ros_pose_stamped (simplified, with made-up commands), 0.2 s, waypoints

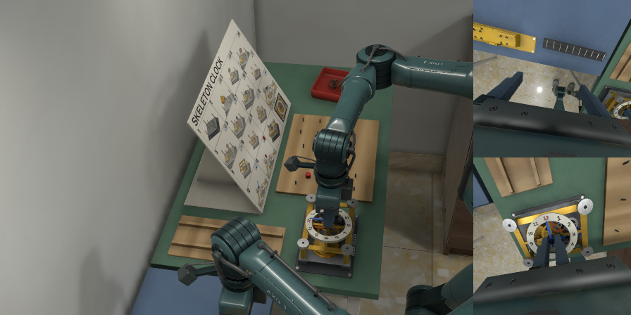R 408 -29 82, 0 0 -100, 1 -100 0, 12. L 515 307 173, 0 0 -100, 0 -100 0, 110. Base. Camera 323 913 1139, 21 -70 -68, -97 -22 -7
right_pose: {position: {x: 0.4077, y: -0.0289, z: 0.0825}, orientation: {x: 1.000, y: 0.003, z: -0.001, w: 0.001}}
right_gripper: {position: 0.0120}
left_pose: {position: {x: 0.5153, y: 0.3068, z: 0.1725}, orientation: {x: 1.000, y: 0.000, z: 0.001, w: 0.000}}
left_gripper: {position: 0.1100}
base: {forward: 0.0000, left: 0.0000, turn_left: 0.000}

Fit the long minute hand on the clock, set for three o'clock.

right_pose: {position: {x: 0.4077, y: -0.0289, z: 0.0827}, orientation: {x: 1.000, y: 0.003, z: -0.001, w: 0.001}}
right_gripper: {position: 0.0239}
base: {forward: -0.0002, left: 0.0000, turn_left: 0.000}
